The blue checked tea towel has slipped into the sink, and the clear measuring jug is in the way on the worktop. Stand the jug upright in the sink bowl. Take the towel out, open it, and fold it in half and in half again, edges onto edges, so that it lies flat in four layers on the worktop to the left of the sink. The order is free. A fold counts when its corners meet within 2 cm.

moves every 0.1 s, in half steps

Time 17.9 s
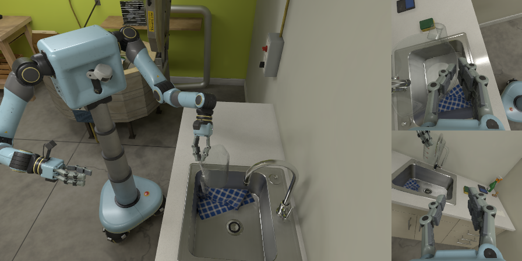C543 R402693396598519490498461408042e284707444 L504701421490573433405513528003e460686516

R495486546513492496500 L490490458493494517500
R498494516504496499497 L498496488
L502500500498498500500
L502500502
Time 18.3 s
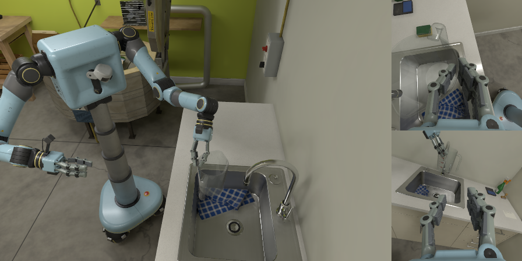C543 R401692401598518494500467406039e281706445 L503700415487570430403506524003e460681513

R500500500
hold
hold
hold
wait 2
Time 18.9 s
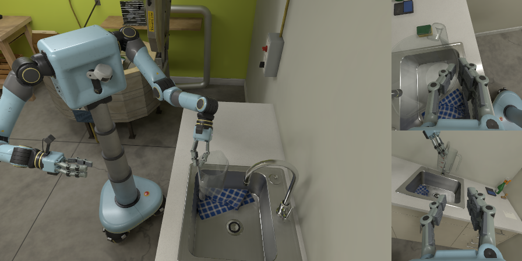C543 R401692401598518494500467406039e281706445 L503700415487570430403506524003e460682513

R500502502 L500502502
R500508502e500512500 L500508500e500508500
R500518500e500520500 L500516500e500518498
R498524500e498526498 L498524500e500526500
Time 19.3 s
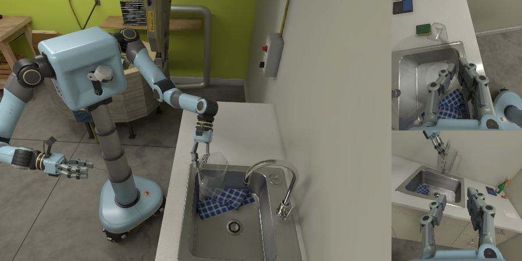C543 R401695401598518494500467406039e281708445 L503703415487570430403506524003e460683513

R498530500e498532500 L498530502e500534500
R500536502e500538500 L500536502e500538500
R500544502e502542502 L500542502e500542500
R500550502e501544506 L500548502e500544500
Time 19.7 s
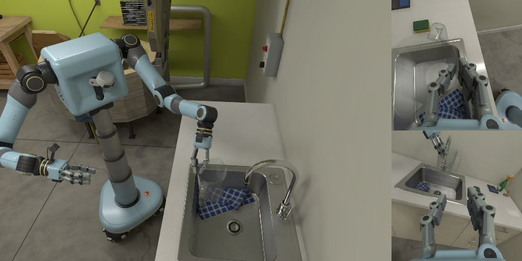C543 R401704401598518494500467406039e281716445 L503712415487571430403506524003e460692513

R500544500e499542504 L500544502e500542500
R498536500e500538500 L500536500e500538500
R498534502e498536498 L500532500e500538498
R500538502e498538500 L500536502e500540498
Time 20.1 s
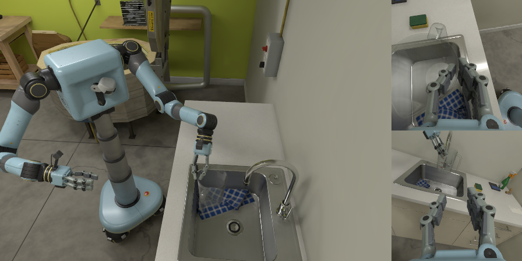C543 R401713401598518494500467406039e281725445 L503721415487570430403506524003e460700514

R500536500e500538498 L500534502e500540500
R500538500e498538500 L500536502e500540500
R500538502e498538500 L500536500e500540498
R498536502e498538498 L498536500e500540498
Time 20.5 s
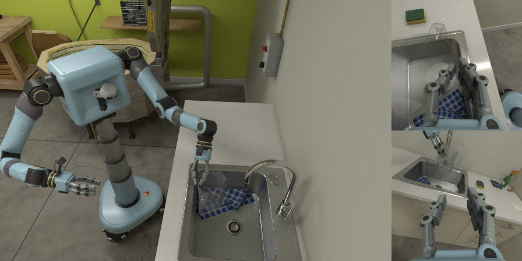C543 R401722401598518494500467406039e281733445 L503729415487570430403506524003e460709513

R498534502e497536495 L498534502e500540498
R500538502e498538500 L500538502e500542500
R500536502e500538498 L500538502e502540500
R500536500e498536498 L500536502e502540498
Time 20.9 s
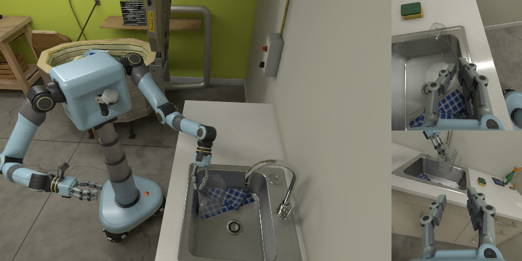C543 R401730401598518494500467406039e280741445 L503738415487570430403506524003e460718513

R500536500e498536498 L500534502e502540498
R500538500e498538498 L500536500e502540498
R500538502e498538498 L500536500e502542498
R500538502e496536497 L500536500e500542498
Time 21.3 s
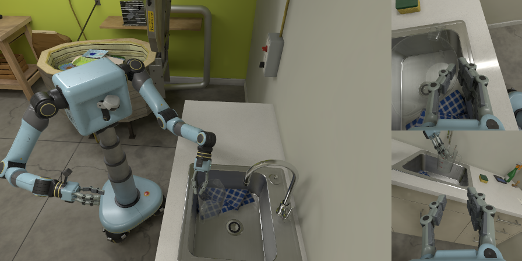C543 R401738401598518494500467406039e280749445 L503746415487571430403506524003e460727513

R498538502e496536497 L500536502e500542498
R498536500e496536497 L498536502e500542498
R500536500e498536498 L500538502500500500500e500542498
R500536502e498536498 L500536500e502542498
